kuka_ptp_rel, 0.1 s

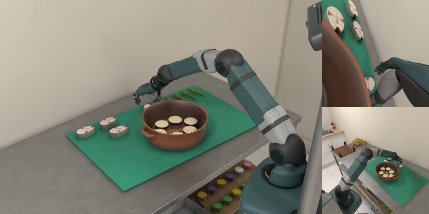R joints 19 45 77 16 -30, 733 -234 58, 3 -33 -94, 100 9 0, 83, tips 15 -2 124, 21 96 125, 4 96 125. Torso joints 586. Base. Camera -178 1218 1080, 43 -74 -52, -86 -50 0

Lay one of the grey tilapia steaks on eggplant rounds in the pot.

PTP_REL {A1 0.01, A2 0.42, A3 0.52, A4 -0.93, A5 0.00}
GRIP(76.2)
SET_thumb({thumb_x -0.1, thumb_y 4.9, thumb_z 0.0})
SET_index({index_x 0.1, index_y -5.5, index_z 0.3})
SET_middle({middle_x -0.1, middle_y -5.2, middle_z 0.0})
